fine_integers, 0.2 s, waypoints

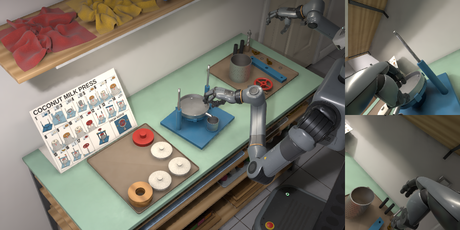R 489 -403 1067, 35 0 -94, 94 0 35, 66, tips 17 5 123, 27 88 125, 6 88 125, -13 40 66. L 565 92 900, 53 20 -82, -78 -27 -57, 25, tips 17 -26 124, 25 -68 124, 6 -68 124, -13 -40 66. Base. Camera -81 1382 2236, 39 -59 -70, -83 -55 0
48904,-40306,106698,20256,20334,3634,6611,1711,520,12347,2729,8761,12462,560,8801,12472,-1309,4003,6650,56468,9190,89952,-21240,15048,-4526,2490,1660,-2622,12369,2539,-6753,12437,560,-6770,12439,-1310,-4014,6624,0,0,0

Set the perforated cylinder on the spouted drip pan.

48875,-40321,106710,20257,20335,3637,6672,1722,437,12345,2745,8776,12462,560,8840,12473,-1322,4001,6660,56375,5972,91392,-20534,16361,-4763,3003,1664,-2322,12365,2603,-6971,12439,560,-6985,12440,-1338,-4015,6561,-1,-1,1
